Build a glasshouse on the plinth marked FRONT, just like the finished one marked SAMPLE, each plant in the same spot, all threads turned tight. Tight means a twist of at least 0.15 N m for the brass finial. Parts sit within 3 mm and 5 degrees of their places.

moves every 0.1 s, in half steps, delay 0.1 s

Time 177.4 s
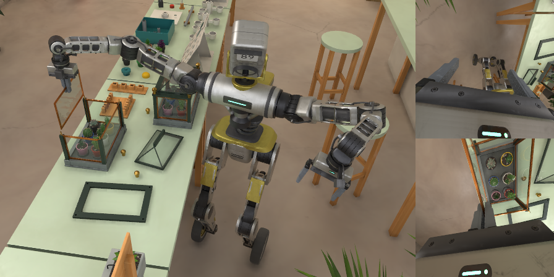C542 R360754611500600500599500484004e428711632 L591738459476597510412474540110e644705510

R500500500
R498502499
R498506499
R500508500
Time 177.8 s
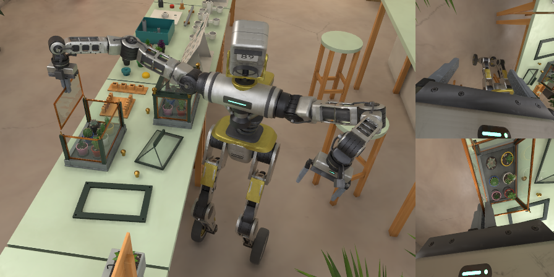C542 R360754611500600500599500484004e428711632 L591738459476597510412474540110e644705510

R502508501
R502508501
R500510500
R500510500
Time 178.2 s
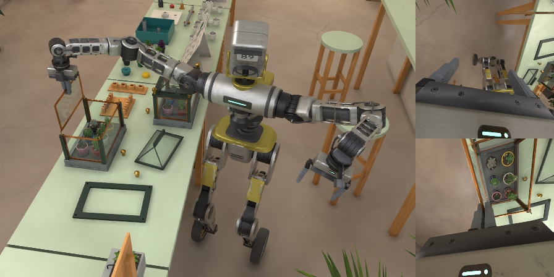C542 R360756611500600500599499484004e428712632 L591738459476597510412474540110e644705510

R500510500
R500510500
R500510500
R500508500
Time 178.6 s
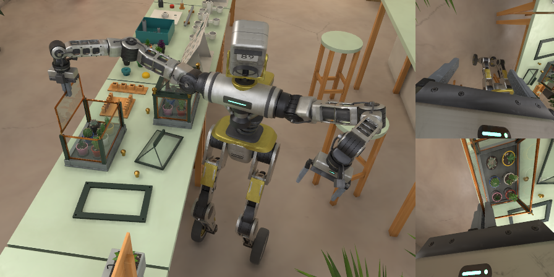C542 R360759611500600500599500484004e428713633 L591738459476597510412474540110e644705510

R502508501
R502510501
R500510500
R500508500
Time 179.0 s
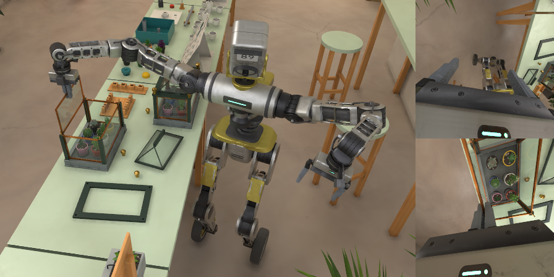C542 R360761611500600500599500484004e428714634 L591738459476597510412474540110e644705510

hold
hold
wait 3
R502498501
hold
